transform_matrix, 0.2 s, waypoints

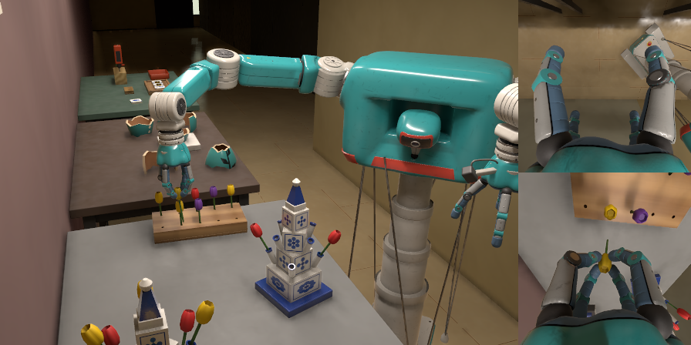R 526 -491 158, 4 8 -100, -3 100 7, 17, tips 0 -15 123, 16 0 123, 0 15 123, -14 0 123. L 521 218 248, 0 0 -100, 0 -100 0, 126, tips 0 73 123, 73 0 123, 0 -73 123, -73 0 123. Base. Camera 1396 175 679, -82 -41 -40, -45 89 0
right matrix: -0.999 -0.029 0.042 0.526 -0.026 0.997 0.075 -0.491 -0.044 0.074 -0.996 0.158; gripper: 0.017; thumb: 0.000 -0.015 0.123; index: 0.016 0.000 0.123; middle: 0.000 0.015 0.123; ring: -0.014 0.000 0.123
left matrix: 1.000 0.001 -0.002 0.521 0.001 -1.000 0.000 0.218 -0.002 0.000 -1.000 0.248; gripper: 0.126; thumb: 0.000 0.073 0.123; index: 0.073 0.000 0.123; middle: 0.000 -0.073 0.123; ring: -0.073 0.000 0.123
base: 0.000 0.000 0.000

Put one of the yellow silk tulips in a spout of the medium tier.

right matrix: -0.997 -0.037 0.071 0.528 -0.028 0.991 0.129 -0.442 -0.075 0.127 -0.989 0.179; gripper: 0.002; thumb: 0.000 -0.013 0.122; index: 0.013 0.000 0.121; middle: 0.000 0.011 0.122; ring: -0.011 0.000 0.122
left matrix: 1.000 0.001 0.000 0.521 0.001 -1.000 0.000 0.218 0.000 0.000 -1.000 0.249
